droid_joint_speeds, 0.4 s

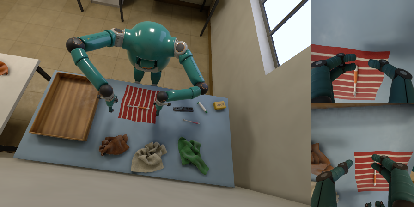R joints 136 63 -111 95 -64 73 50, 529 -181 152, -1 0 -100, -100 -1 1, 45, tips 0 -32 145, 12 30 146, -12 30 146. L joints 90 57 -58 109 -96 96 73, 475 138 68, 1 -1 -100, 100 3 1, 25, tips 0 21 129, 12 -20 131, -12 -20 131. Torso joints 412. Base. Camera 864 63 1117, -38 5 -92, -12 99 10

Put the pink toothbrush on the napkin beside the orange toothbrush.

[0.00, 0.00, 0.00, 0.00, 0.00, 0.00, 0.00, 0.65, 0.000, 0.000, 0.000, 0.000, 0.000, 0.000, 0.000, 0.000, 0.000, -0.21, 0.47, 0.12, -0.01, 0.09, -0.10, -0.45, 0.80, 0.000, 0.000, 0.000, 0.000, 0.000, 0.000, 0.000, 0.000, 0.000, 0.000, 0.000, 0.000, 0.000]
